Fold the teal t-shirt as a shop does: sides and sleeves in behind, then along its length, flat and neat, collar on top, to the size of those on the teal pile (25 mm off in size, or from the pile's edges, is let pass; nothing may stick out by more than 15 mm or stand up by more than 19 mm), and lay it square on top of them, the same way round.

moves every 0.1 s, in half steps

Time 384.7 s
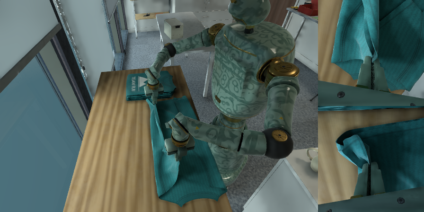C543 R486695464500600500596500527003e512637530 L516678353496600499596504527003e587619330

hold
hold
hold
hold
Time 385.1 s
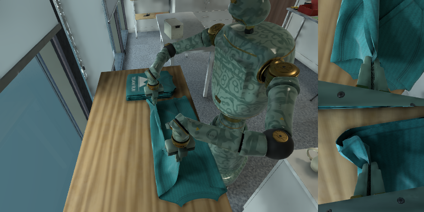C543 R486695463500600500596500527003e512637530 L516679352497600499596504527003e587619329

hold
hold
hold
hold
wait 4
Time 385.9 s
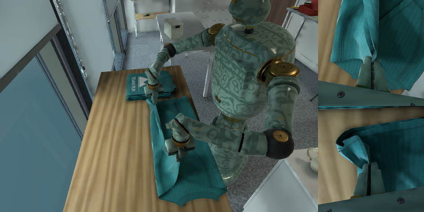C543 R486695463500600500596500527003e512637530 L516679352497600499596504527003e587619329

R503500502498502503500 L508504502498502503500
R505502503498502508500 L516508504499502506500
R509502505498502508500 L520510504498502508500
R509502505498504508500 L520510502498502508500
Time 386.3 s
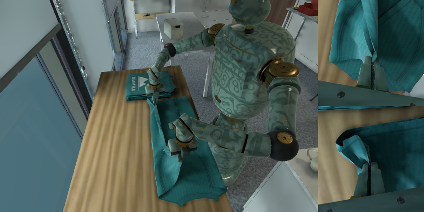C543 R487695464496600499596504526003e513638532 L519680353493600498596508526003e590620328

R508504502498504508500 L519512504498504508500
R508504502498502508500 L519510504498504508500
R507502504498502508500 L520510504500504509500
R507502504497504510500 L519510504500502509500
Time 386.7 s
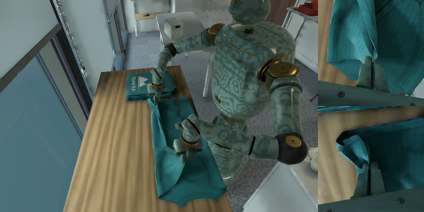C543 R488696464490599497597510524003e514639535 L522683354487599497596514523003e596621326

R507502504497504510500 L519512504498502508500
R509502505498502508500 L518512505498504508500
R507502504498502508500 L518510505498504508500
R507502504500504509500 L520510504499504506500
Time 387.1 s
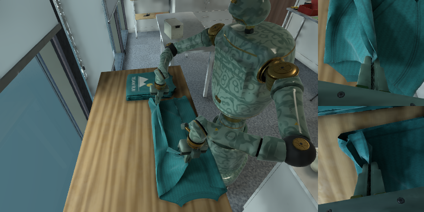C543 R489697465483599496596517521003e515640537 L526685355481598496596520521003e602622325

R507502504500504509500 L520510504499502506500
R507502504498504508500 L519510504498502508500
R507504504497502510500 L519510504498504508500
R509504505497502510500 L519510504498504508500
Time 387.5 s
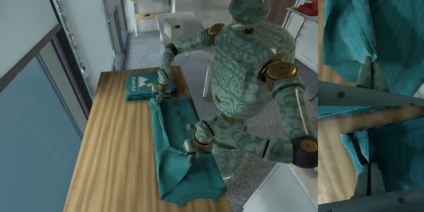C543 R491698466477597495595524519003e516641539 L530688355475597495595525519003e607623324

R507504504498502508500 L517512503498502508500
R506504501499502506500 L514512503500502509500
R504504500499502506500 L512512502501502507500
R504504500500502509500 L512512502499502506500
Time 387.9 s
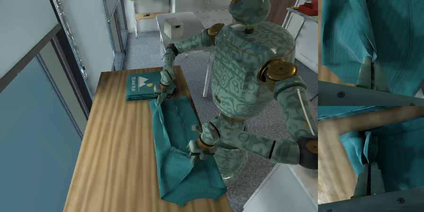C543 R492699466472596495594529517003e517642540 L533690356470595495594531517003e612623323

R506504501500502509500 L513512501499502506500
R506504501498502508500 L513512501498502508500
R506504501498502508500 L514512503498502508500
R505506503498502508500 L514512503499502506500
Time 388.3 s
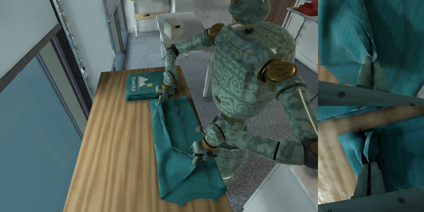C543 R493699466466594494593534515003e518644541 L535693356465594494592535515003e616623323

R505506503498502508500 L513514501499502506500
R504504500498502508500 L513514501501502507500
R504504500501502507500 L513512501500502509500
R506504501501502507500 L512510502498502508500
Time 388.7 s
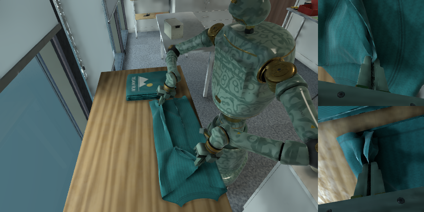C543 R494701466460592494591540514003e520645541 L538696356460591494590541514003e619623323

R506504501498502508500 L514512503499502506500
R506504501498502508500 L512512502499502506500
R506504501498502508500 L513512501498502508500
R504504500499502506500 L513512501499502506500
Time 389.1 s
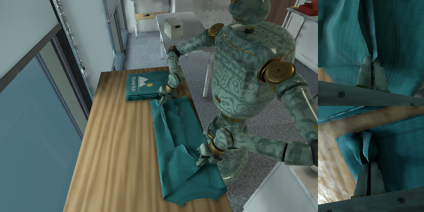C543 R495702466455589494588545512003e521647542 L541699356455589494588545512003e623624323

R503502502500500504500 L508506502500500504500
hold
L502500501
hold
hold
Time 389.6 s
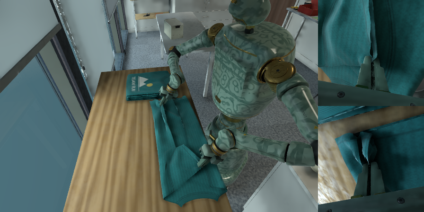C543 R495702467453588494588547512003e521648542 L542700357453588494587547512003e624624323

hold
hold
hold
R500500500
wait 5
R502500501499500506500 L504502500500500504500
R503502502498500512500 L507504499499500511500
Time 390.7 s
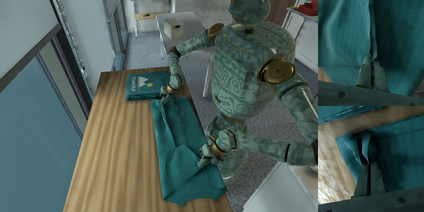C543 R495703467451587493586549512003e522648542 L542700357452587493586549512003e624623323

R505504503497500517500 L509506500498500512500
R505504503497500517500 L511508501498500512500
R503504502497502517500 L511508501499500511500
R504504500497502517500 L509506500499500511500
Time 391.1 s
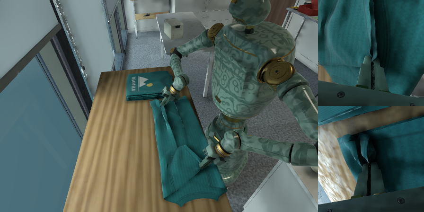C543 R496704467441580492580560510002e524651543 L544702357444583492582556511003e627623323

R504504500497500517500 L509506500498500512500
R504502500497500517500 L508506502498500512500
R503500502499500511500 L506502501
L503500502501500503500
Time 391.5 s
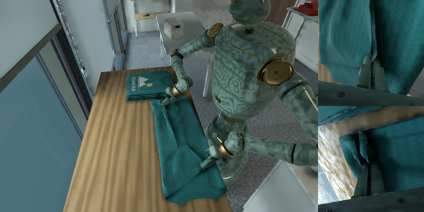C543 R497704467434574491574567510002e526654543 L546703357439579491578562510003e629624324

hold
L501500498
hold
hold
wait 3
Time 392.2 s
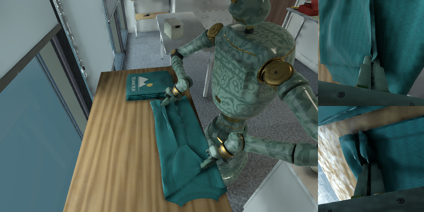C543 R497704467434574491574567510002e526654543 L546703357439579492578562511003e630623324

R503498499500500500506 L502498501500500500506
R503496499500500500512 L502498501500500500512
R503496499 L502496501
R503496502500500500504 L504496500500500500504
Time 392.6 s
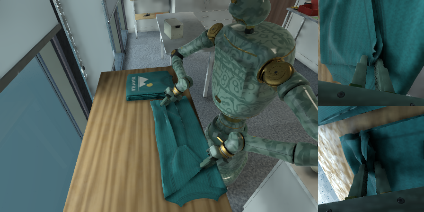C543 R497704467434574491574567510018e526654543 L546703357439579492578562511019e630623324

R508494502 L508496502
R512494502500500500504 L512494502499500497504
R512494502 L514494503
R512494502 L512492502502500497500
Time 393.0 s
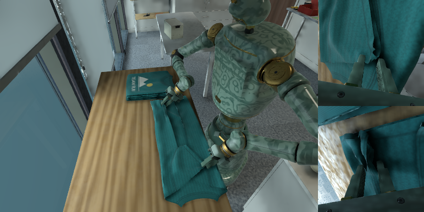C543 R499702468434574491574567510022e527654543 L548702357440580491579561510023e631622323

R512490502 L512490502502500497500
R512486502501500498500 L512484502501500494500
R512484502 L512482502500500491500
R512484502500500496503 L512482502500500491503
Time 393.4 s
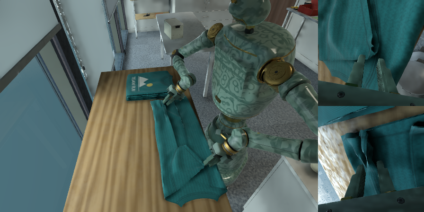C543 R502700468435575491575566510024e527655544 L551698358444583492582556511023e633619323

R512484502 L512482502502500492500
R511482501500500496500 L511480501502500492500
R503480499503500486500e486484497 L504476500501500489500
R494474499505500475500e475470495 L498474499503500483500
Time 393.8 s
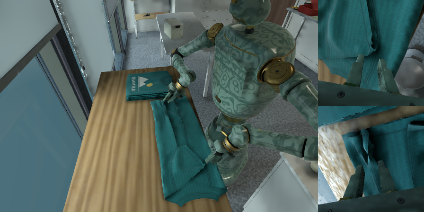C543 R503696468441580492580560511025e526653544 L553694358450586493586550512026e634616323

R488470500505500471500 L494470499502500480500
R488468500504500468500 L493470501502500480500
R489466499504500468500 L495468502502500480500
R491468500505500471500 L496470500503500483500
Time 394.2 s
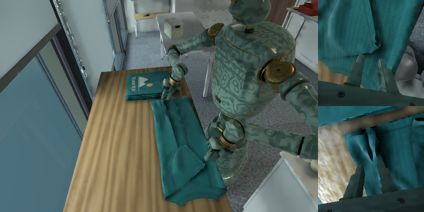C543 R501690468458591494590542512025e520646543 L551688358461592494591539512026e631616323

R496480500504500481500 L498482499501500489500
hold
L501498503501500498500
hold
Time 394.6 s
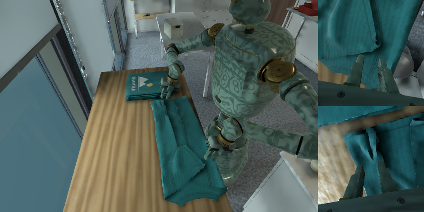C543 R501687468466594496593534512025e518643542 L551686358466594495593534512026e629616322

R500500500 L500500500
R498500499499500497497
R488504500500500491500
R477510503503500483497
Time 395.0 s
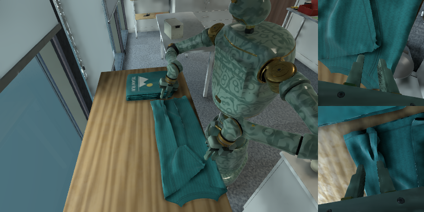C543 R499688468470595496595530512021e518643542 L551686358466594495593534513026e629617322

R473514503503500479500
R473512503503500479500
R474512502503500479500
R474512502503498479496
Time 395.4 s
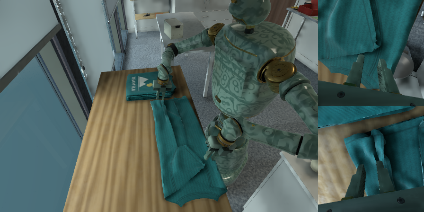C543 R493691468486599498598514513017e517642540 L551686358466594495593534513026e629616322

R473512503503500479500
R473510503503500479500
R473510503504500477500
R471510502503500479496
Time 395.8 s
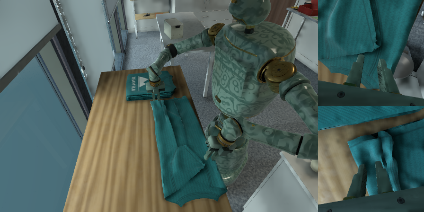C543 R487694469503600500599497513013e515641535 L551686358466594495593534513026e629616322

R471510502503500479500
R475512504504500481500
R486516501502500488500
R496520500
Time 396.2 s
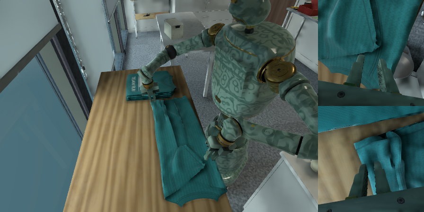C543 R483697469515599502598485513013e513640529 L551686358466594495593534513026e629616322

R500522500
R499522502
R502522501
R502520501
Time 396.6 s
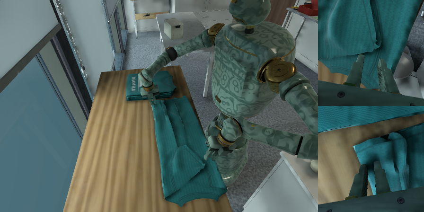C543 R483702469515599502598485513013e514643529 L551686358466594495593534513026e629617322

R500512500
hold
hold
R502500501
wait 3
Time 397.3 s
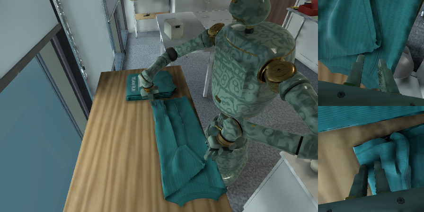C543 R483703469514599502598486513013e515644528 L551686358466594495593534513026e629616322

R500504500
R500508500
hold
hold
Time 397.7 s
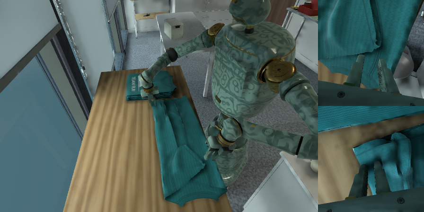C543 R483704469514599502598486513013e515644528 L551686358466594495593534513026e629617322

hold
R502502501
R500504500
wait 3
R502502501
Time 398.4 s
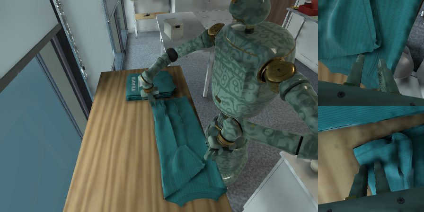C543 R483705469514599502598486513013e515645528 L551686358466594495593534513026e629616322

R502504501
hold
R500500500
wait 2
R500502500
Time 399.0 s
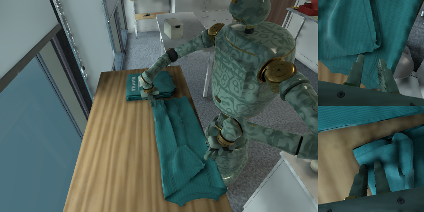C543 R483705469514599502598486513013e515645528 L551686358466594495593534513026e629616322

R500504500
hold
hold
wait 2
R502502501
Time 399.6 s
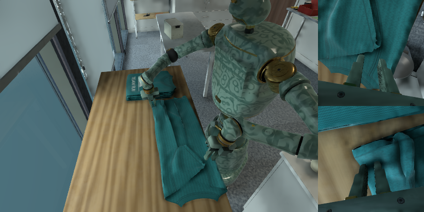C543 R483706469514599502598486513013e515645528 L551686358466594495593534513026e629616322

R502504501
hold
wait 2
R503502499499500502505
R506502501499500502509
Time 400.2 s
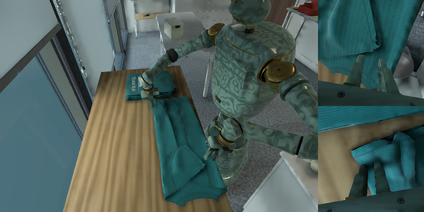C543 R483706469514599502598486513015e516645528 L551686358466594495593534513026e629617322

R508502502499500502500
R508502502501500503505
R506502501501500503500
R506502501499500502505
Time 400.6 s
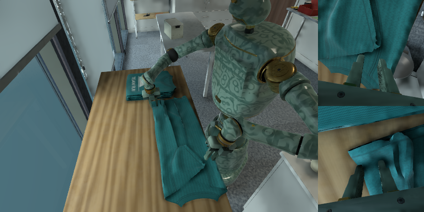C543 R484706469512599502598488513027e516646529 L551686358466594495593534513026e629617322

R508502502499500502500
R508502502499500502504
R508502502
R506502501500500500505
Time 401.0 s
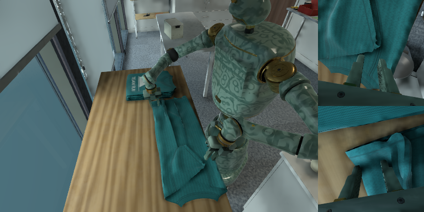C543 R485706470510599501599490513036e517646531 L551686358466594495593534513026e629616322

R506502501
R506502501500500500504
R508502502499500502500
R508502502499500502505
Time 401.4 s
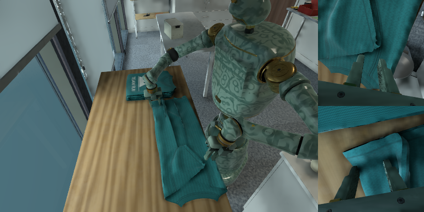C543 R486706470509600501599491513045e517646532 L551686358466594495593534513026e629617322

R506502501
R506504501501500503504
R509502500
R509502500500500500505
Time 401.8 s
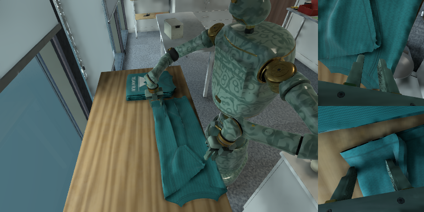C543 R487706470507600501599493513054e517646533 L551686358466594495593534513026e629617322

R508502502500498500500
R506502501499498502504
R508502502
R508502502500500500505
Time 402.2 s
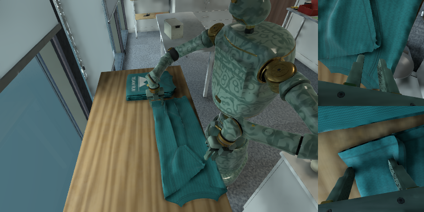C543 R489706470506600501599494513063e518647534 L551686358466594495593534513026e629616322

R508502502
R506502501500500500505
R506502501
R506502501500500500504
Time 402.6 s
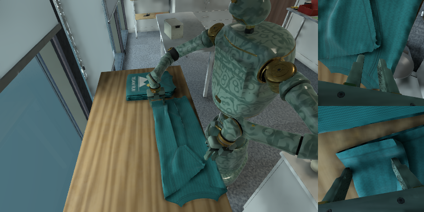C543 R490706470506600501599494513073e518647535 L551686358466594495593534513026e629616322

R508502502
R508504502500500500505
R508502502
R506502501500500500504
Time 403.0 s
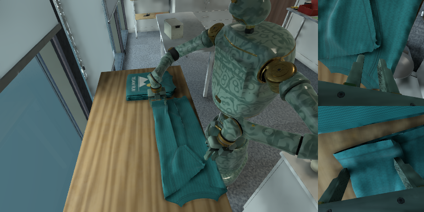C543 R491706470505600500599495513082e518647535 L551686358466594495593534513026e629616322

R506502501
R508502502500500500505
R509504500
R506504501500500500505
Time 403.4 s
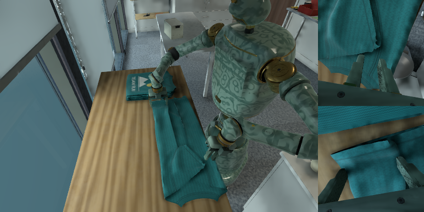C543 R492706471504600500599496513091e519647536 L551686358466594495593534513026e629616322

R508502502500500500500
R508502502500500500504
R509502500
hold
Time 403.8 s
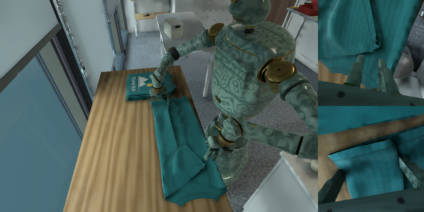C543 R493706471503600500599497513100e519647537 L551686358466594495593534513026e629617322

R504502500
hold
hold
R504490500 L496496511
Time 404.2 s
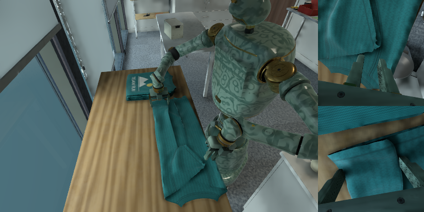C543 R493706471503600500599497513101e519647537 L551686358466594495593534513026e629616322

R502478501 L492492523
R500470500 L491488529
R500470500 L491490529
R502480501500498500500 L493494526500498500500
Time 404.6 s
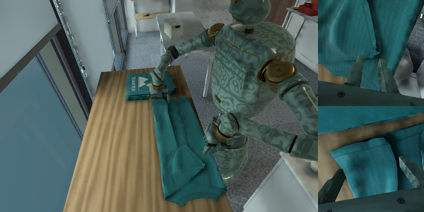C543 R494701471504600500599496513100e518645538 L549684363466594495593534513026e625619322

R500490500500494500495 L495498522501494498500
R499494497500488500500 L495498529502490497500
R500492496499484502494 L495500543504486497503
R500488496499482502500 L492500551505482496500
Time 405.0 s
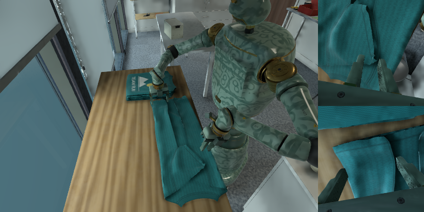C543 R494699470503600500598497521091e517644537 L548684369468595494593532519028e618623323

R502488497500482500495e500502496 L491500557504480493500e428524510
R500488496500480500500 L490500559504480493500
R500488496500480500496 L490500559504480493500
R501486494499480502500 L490502559504480493500
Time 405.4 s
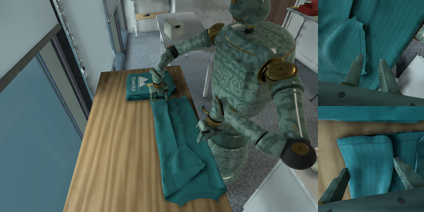C543 R494697469503600501594497533082e517644536 L546684380473596493591527532029e602628326

R503488495499480502495 L490502559504480493504
R502488497500478500500 L492500560506480494500
R500486496500478500495 L493500558506480494500
R501486494499480502500 L491500557506478494500
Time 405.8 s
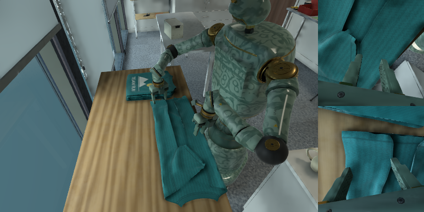C543 R494694468502600501587498549072e516643536 L544685394480598493585521548033e587631332

R501488494499480502496 L490500559504478493503
R500488496500480500500 L491498561504480493500
R500488496500480500495 L492500560506480494500
R502488497499480502500 L490500559506480494500
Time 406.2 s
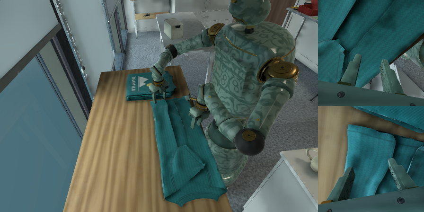C543 R494692467502600501579498561063e515642535 L542685407486599494578515561036e573632341

R503486495499480502495 L492500560506480494503
R500486496500480500500 L492498560506480494500
R500486496500480500496 L492500560504480493500
R500488496499480502500 L490500559504480493500
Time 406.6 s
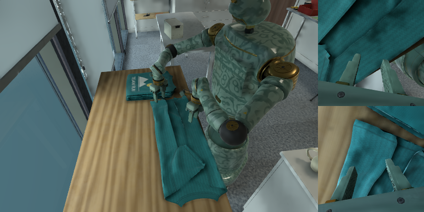C543 R494689466501600501569499572054e515641534 L540685419492600495568509572039e563631351

R501488494499480502495 L492500560506480494503
R501488494500480500500 L492498560506480494500e467506548
R501486494500480500496 L491498557505480496500
R500488496500480500500 L490500554505482496500
